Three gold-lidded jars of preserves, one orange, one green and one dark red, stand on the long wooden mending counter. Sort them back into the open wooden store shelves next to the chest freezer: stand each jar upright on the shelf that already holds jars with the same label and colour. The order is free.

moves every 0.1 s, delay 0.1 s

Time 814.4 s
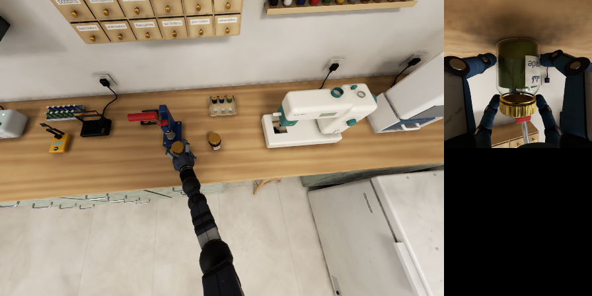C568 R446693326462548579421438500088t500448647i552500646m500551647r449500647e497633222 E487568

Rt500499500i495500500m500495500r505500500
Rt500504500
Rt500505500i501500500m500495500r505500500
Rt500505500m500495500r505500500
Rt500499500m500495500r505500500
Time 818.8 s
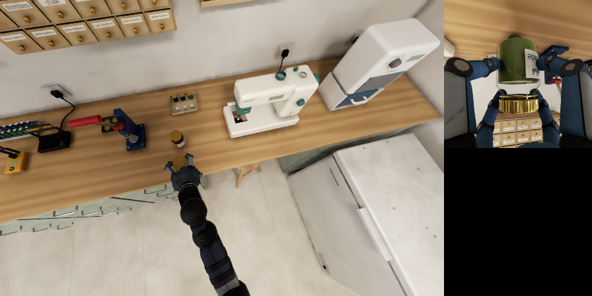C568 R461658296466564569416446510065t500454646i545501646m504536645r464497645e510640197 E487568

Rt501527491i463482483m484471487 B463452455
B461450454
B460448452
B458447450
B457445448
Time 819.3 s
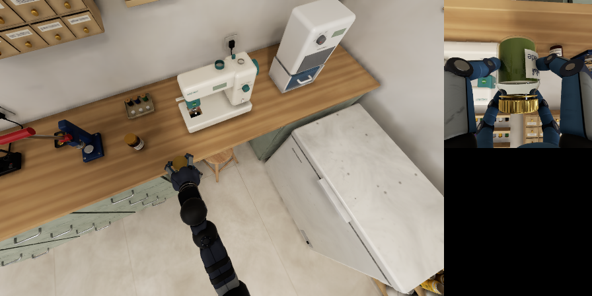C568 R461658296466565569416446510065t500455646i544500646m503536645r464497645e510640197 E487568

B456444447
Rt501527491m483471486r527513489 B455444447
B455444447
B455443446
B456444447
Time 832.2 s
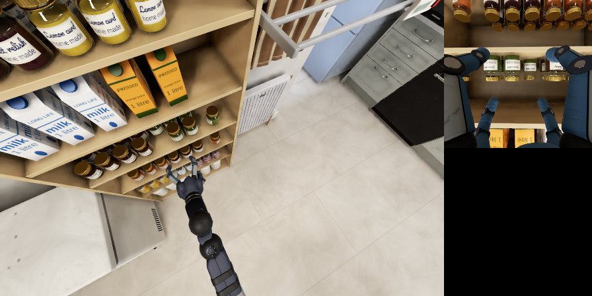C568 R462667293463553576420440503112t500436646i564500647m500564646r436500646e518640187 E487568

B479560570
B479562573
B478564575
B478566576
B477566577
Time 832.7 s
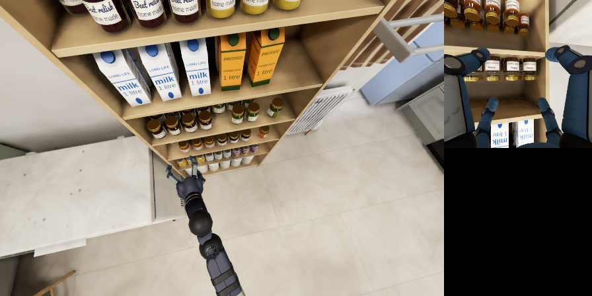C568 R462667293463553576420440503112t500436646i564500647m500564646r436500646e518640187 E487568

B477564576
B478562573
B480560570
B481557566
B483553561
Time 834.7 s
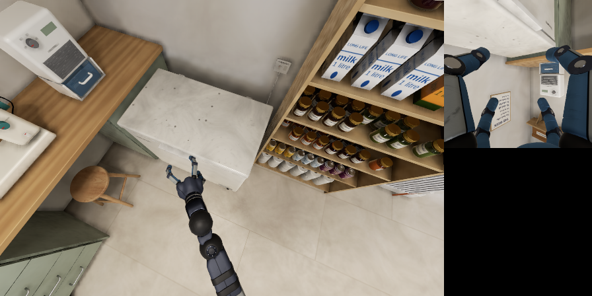C568 R462667293463553576420440503112t500436646i564500647m500564646r436500646e517640185 E487568

B520540530
B522544534
B524548537
B525551539
B527554541
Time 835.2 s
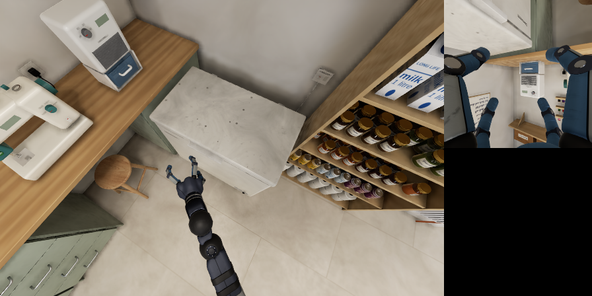C568 R462667293463553576420440503112t500436646i564500647m500564646r436500646e518640185 E487568

B528557543
B529560545
B530562546
B531563547
B531564548
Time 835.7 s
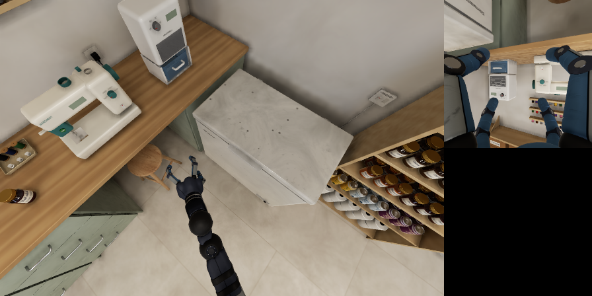C568 R462667293463553576420440503112t500436646i564500647m500564646r436500646e519640184 E487568

B531565549
B531565549
B531565549
B531564548
B531563547
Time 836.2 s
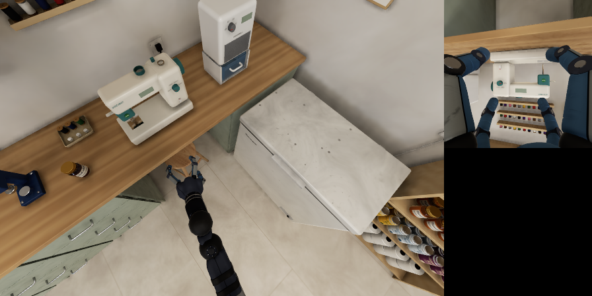C568 R462667293463553576420440503112t500436646i564500647m500564646r436500646e519640184 E487568

B530561546
B529559545
B528557543
B526554541
B525551538
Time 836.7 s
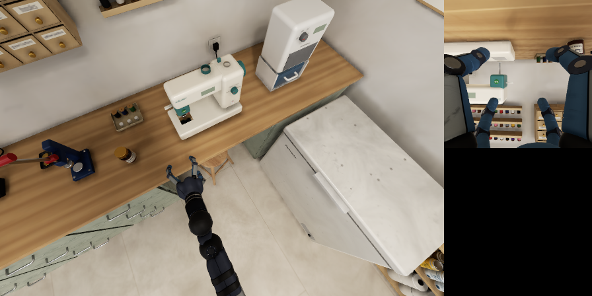C568 R462667293463553576420440503112t500436646i564500647m500564646r436500646e518640185 E487568

B523547535
B522543533
B520539530
B518535527
B515531523
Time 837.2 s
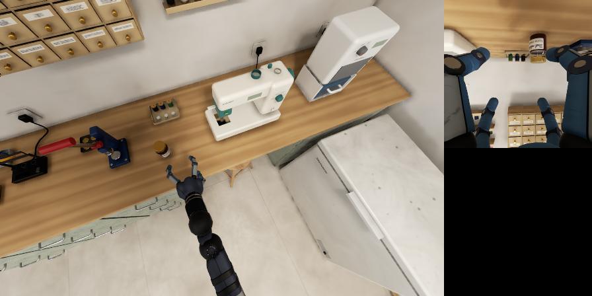C568 R462667293463553576420440503112t500436646i564500647m500564646r436500646e517640185 E487568

B513526519
B511520516
B508515512
B506510508
B503505504
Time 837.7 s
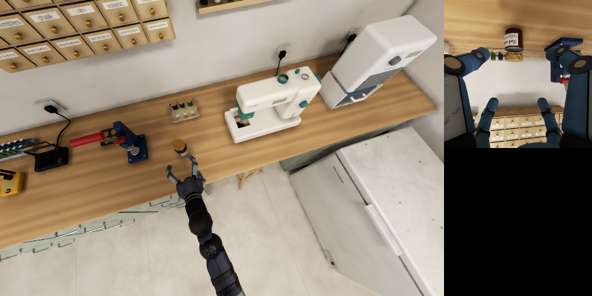C568 R462667293463553576420440503112t500436646i564500647m500564646r436500646e516640185 E487568

hold
hold
hold
hold
R497511514
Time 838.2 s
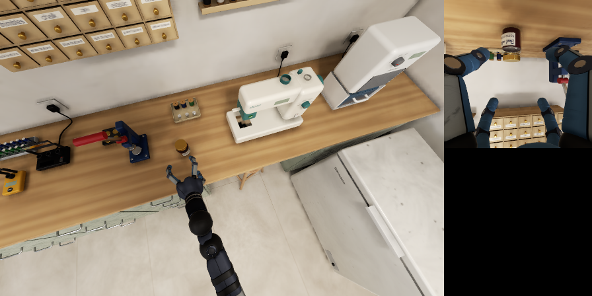C568 R462667293463553576420440503112t500436646i564500647m500564646r436500646e515640186 E487568

R494522529500501500500
R492525535
R493526532500502500500
R493525533
R493523531500501499500
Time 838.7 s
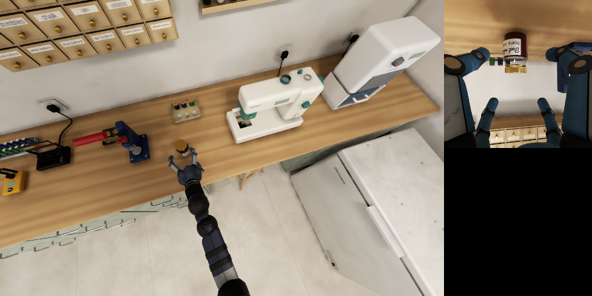C568 R458680308464553577420440505112t500436646i564500647m500564646r436500646e509640198 E487568

R496514519
R499505505500501500500
hold
R500500500500500500500
R500500500
R499501502
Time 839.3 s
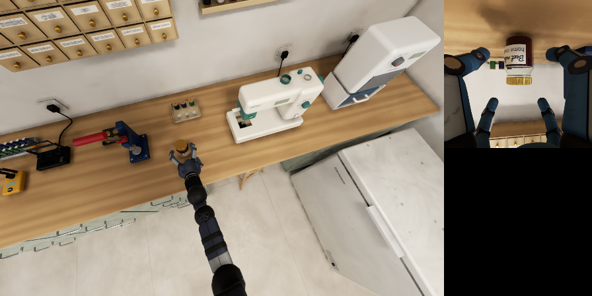C568 R457685315465553577420440505112t500436646i564500647m500564646r436500646e505639206 E487568

R494508511
R489514521501500500500
R488513523502499501500
R491512519502499501500t500505500i499500500m500498500r502500500
R493511518502500501500t500508500i495500500m500494500r506500500
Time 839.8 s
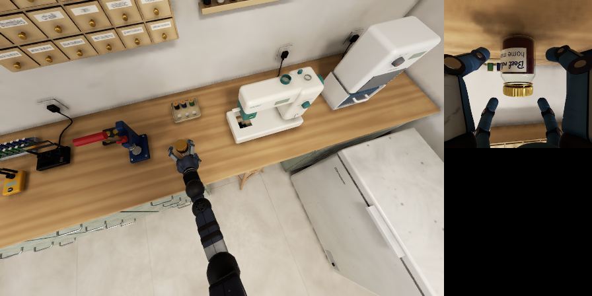C568 R453689323464551578421439504112t500436646i564500647m500564646r436500646e501636215 E487568

R492509517502500501500t500510500i492500500m500491500r509500500
R495505510t500509500i489500500m500489500r511500500
Rt500506500i489500500m500489500r511500500
Rt500504500i495500500m500495500r505500500
R500500500t500498500i499500500m500495500r505500500
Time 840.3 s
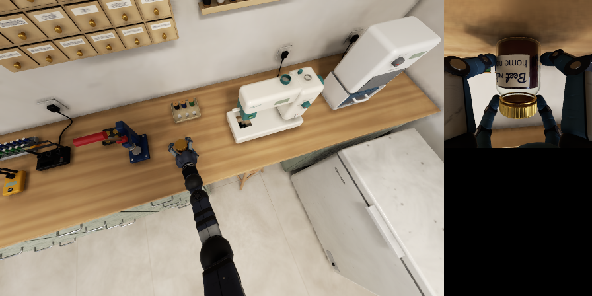C568 R450693329464549579421438502088t500448647i553500647m500552646r448500646e497632225 E487568

Rt500498500i501500500m500495500r505500500
hold
Rm500495500r505500500
Rm500495500r505500500
Rm500495500r505500500
Ri499500500m501500500r501500500
Rt500511499i484500498m500486497r515500497
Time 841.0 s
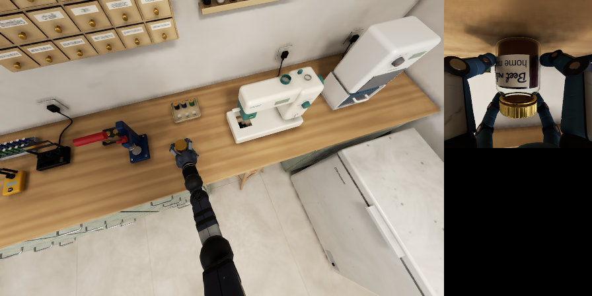C568 R450693329464549579421438502081t500447647i553500647m500544647r457500647e497632225 E487568

Rt500522495i468500492m500471490r529500490
Rt500529492i459500486m500461483r539500483
R500500500501500500500i460498486m499466485r534502485
Ri461497487m499467486r532503486
Ri461496487
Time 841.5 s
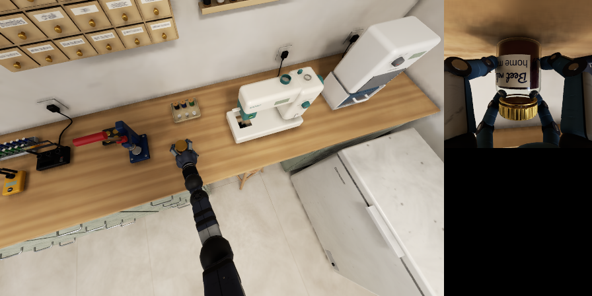C568 R450693329464549580421439502071t500452646i549503646m501538645r463498645e497632225 E487568

Ri461495487r532504486
hold
R500498500
R500490499498500499500
R501481499495501498500i461494487m498467486r532505487
R504475500495501498500
R511474499496502499500
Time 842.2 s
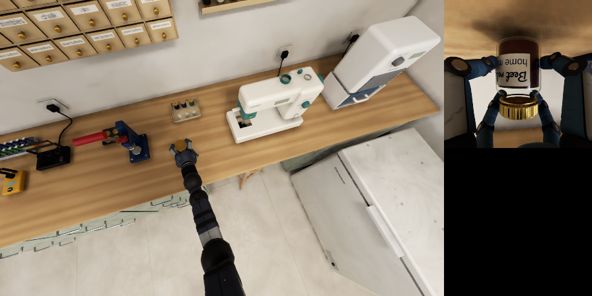C568 R451689328465553577420440505070t500452646i549502646m502538645r463498645e498633223 E487568

R526476498497505499500
R539478498498507499500
R546481499499508499500i460493486m496468486r530506487
R547482499499509499500
R548483499499510500500
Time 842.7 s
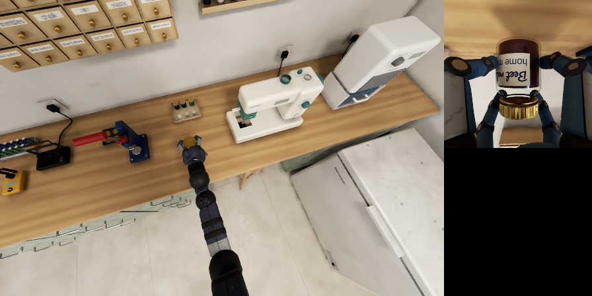C568 R467678327474558577420443516070t500452646i549501646m502538645r464498645e504636215 E487568

R548483498499510500500
R548483498499510500500
R547483499499510500500i460492487m496468487
R548483499499510499500
R547483498499510499500
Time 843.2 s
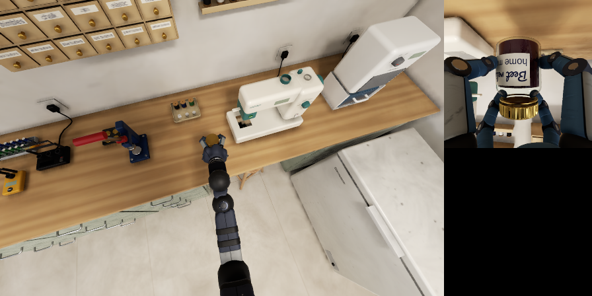C568 R493669326488561579424444532070t500452646i549501646m502538645r464498645e510638210 E487568

R547483498499510500500
R547483499499511500500i460491486m495468487r530507488
R548483499499511500500
R547483498499510500500
R547483498499510500500
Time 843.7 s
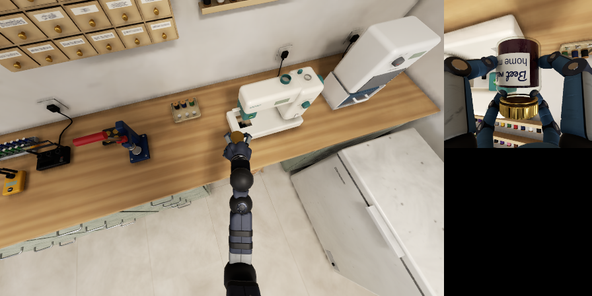C568 R520660324504563578432445548070t500452646i549501646m503537645r464499645e514638211 E487568

R544484499498510500500
R527490499499507500500
R509496500
hold
R500499500
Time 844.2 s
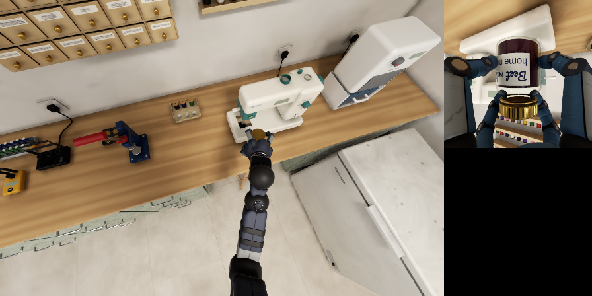C568 R537655323514564575439446558070t500451646i549501646m503537645r464499645e517637214 E487568

Ri460490486m494468487
B499498499
B498495497
B496491494
B494488492
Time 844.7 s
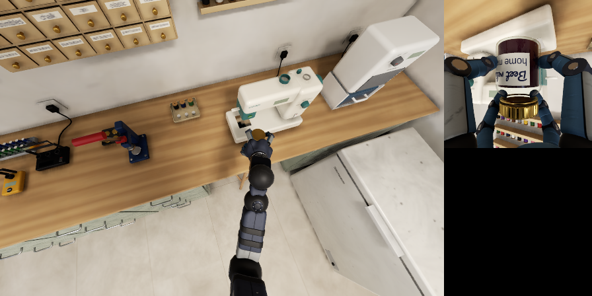C568 R537655323514564575439446558070t500451646i549501646m502537645r464499645e517637214 E487568

B493485490
Ri460489485m493469487r530508488 B491482488
B489478486
B488475484
B487472481
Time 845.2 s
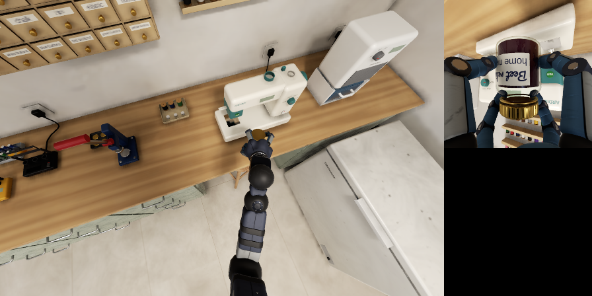C568 R537655323514564575439446558070t500451646i549500646m502537645r464499645e517637214 E487568

B485469479
B483466477
B482463476
B480460474
Rt501527493i460488485m492469487 B479457472
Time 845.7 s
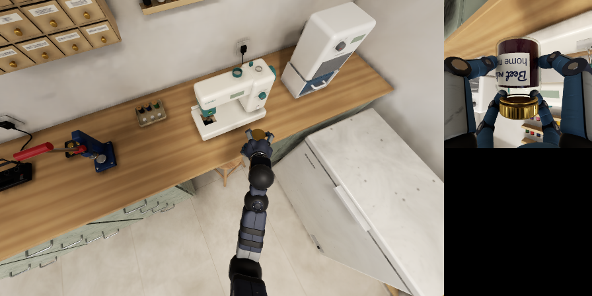C568 R537655323514564575439446558070t500451646i549500646m502537645r464499645e517637214 E487568

B478455470
B477453469
B475450467
B474448465
B473446464
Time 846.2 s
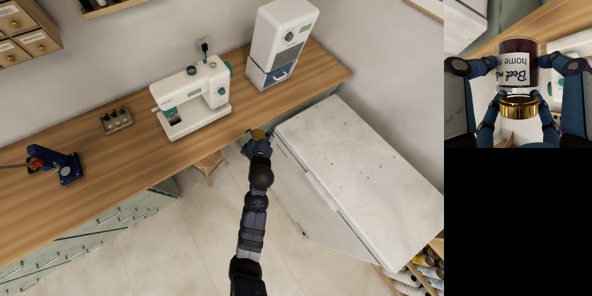C568 R537655323514564575439446558070t500451646i549500646m502537645r464499645e517637214 E487568

B471444463
B470442462
B470441461
Rt501527492i459487484m491469487r529508488 B470440460
B469438459
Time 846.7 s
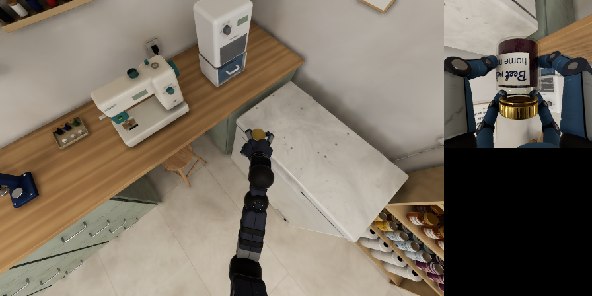C568 R537655323514564576439446558070t500451646i549500646m502537645r464499645e517637214 E487568

B468437458
Rt501527492i460487485m491470488r529508489 B467436457
B466435457
B466434456
B466434456
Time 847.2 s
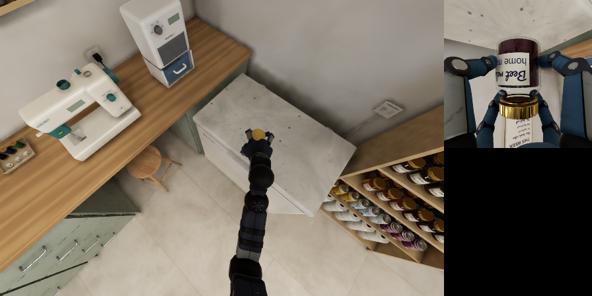C568 R537655323514564576439446558070t500451646i549500646m502537645r463499645e517637214 E487568

B466434456
B466434456
B466434456
B466434456
Rt501527492m490470488 B466434456
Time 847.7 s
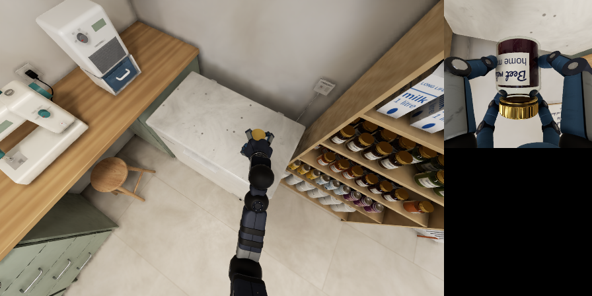C568 R537655323514564576439446557070t500451646i549500646m502537645r463499645e517637214 E487568

B467435456
B467436457
Rt501527492i459486484r528509489 B468437458
B468438459
B469439459
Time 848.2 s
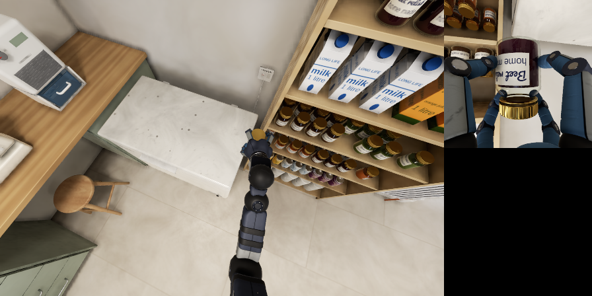C568 R537655323514564575439446558070t500451646i549500646m502537645r463499645e517637214 E487568

Rt501527492i460486485m489471488 B470440460
B471441461
B471443462
B472445464
B473447465
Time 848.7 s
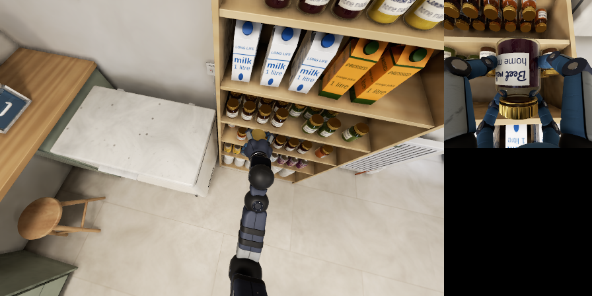C568 R537655323514564576439446557070t500451646i549500646m502537645r463499645e517637214 E487568

B475449466
Rt501527492i460485484 B476452468
B477454470
B478457471
B480459473
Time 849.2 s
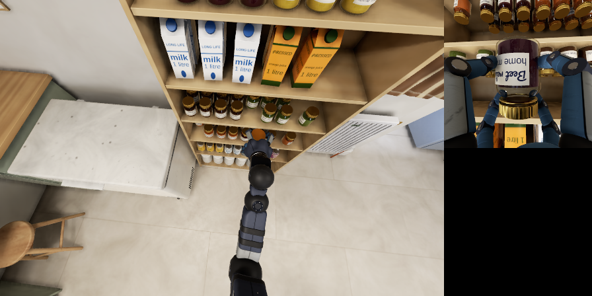C568 R537655323514564575439446557070t500451646i549500646m502537645r463499645e517637214 E487568

B481462475
B483464477
B484467478
B486471480
B487474483
